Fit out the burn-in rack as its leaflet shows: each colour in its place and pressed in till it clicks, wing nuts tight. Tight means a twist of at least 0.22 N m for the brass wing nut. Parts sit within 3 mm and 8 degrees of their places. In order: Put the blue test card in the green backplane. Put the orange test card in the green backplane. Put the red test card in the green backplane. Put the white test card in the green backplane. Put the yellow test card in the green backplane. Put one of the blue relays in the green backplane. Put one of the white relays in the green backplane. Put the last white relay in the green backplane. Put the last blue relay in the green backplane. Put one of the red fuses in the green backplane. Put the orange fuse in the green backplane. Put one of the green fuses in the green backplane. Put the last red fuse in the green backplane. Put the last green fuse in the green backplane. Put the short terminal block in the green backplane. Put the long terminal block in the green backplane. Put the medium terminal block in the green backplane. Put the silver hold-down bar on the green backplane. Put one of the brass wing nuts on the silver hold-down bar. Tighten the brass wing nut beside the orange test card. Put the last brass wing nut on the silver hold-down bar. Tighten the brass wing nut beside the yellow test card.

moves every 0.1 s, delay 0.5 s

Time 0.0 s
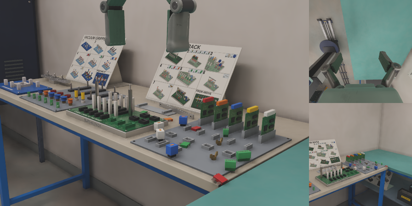C515 R496510354500600500570500428096e473460361

hold
B503500500
B510500500
B521500500
B531500500
B541500500
B549500499
B556500499
B560500499
B564500500
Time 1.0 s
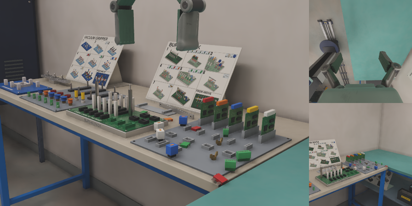C515 R502510360500600500570500428096e479460367

B566500500
B567500499
B566500499
B563500500
B559500500
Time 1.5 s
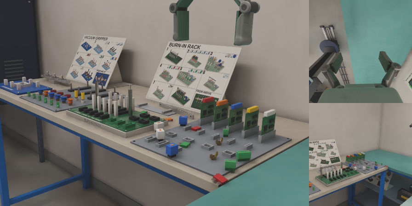C515 R524510381500600500569500428096e501460388

B553500499
B545500499
B537500500
B528500500
B518500500
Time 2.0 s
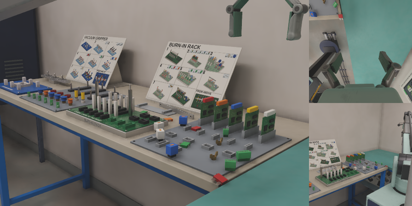C515 R550510405500600500569500428096e526460412

hold
hold
hold
hold
hold
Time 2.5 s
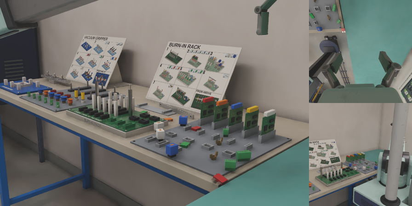C515 R563510418500600500569500428096e540460424

hold
R500498508
R501498517
R501506533
R502517546500500500460
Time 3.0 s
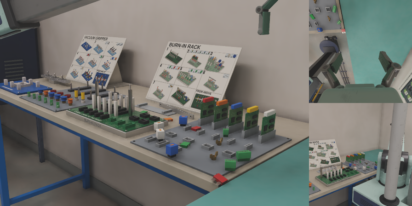C515 R563510418500600500569500428096e540460424

R502526555500500500460
R502529559500500500460
R502529560500500500460
R502528560501500500460
R503529560501500500476
R502529560
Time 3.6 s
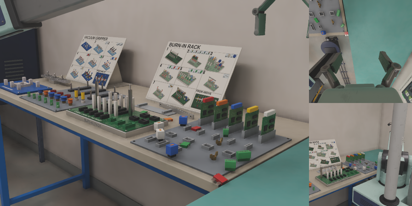C515 R563513430500600500569500428096e540464438

R502529560
R502529560
R502529559
R503529559
R502529560500500501500
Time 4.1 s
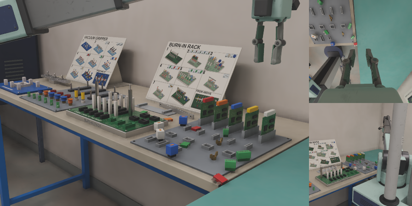C515 R564526458500600500569500428030e540476462

R502529560
R502529560
R503529559501500500500
R503528560
R502529560
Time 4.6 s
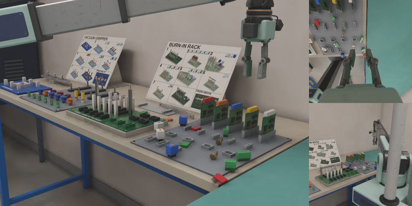C515 R565540485500600500569500428030e541488487

R502528558
R502526554
R502522545
R501516534
R500509519
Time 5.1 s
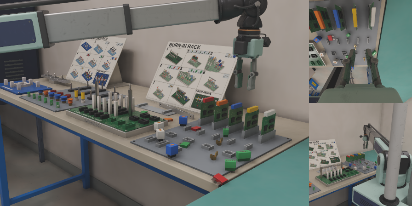C515 R567553512499600500569501428030e543500511

hold
hold
hold
hold
hold
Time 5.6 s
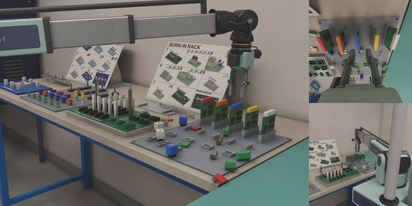C515 R567563533499600500569501428030e544508528

hold
R500500499
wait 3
R501507500
R501513501
R501518501
R501518501499499499500
R500517501
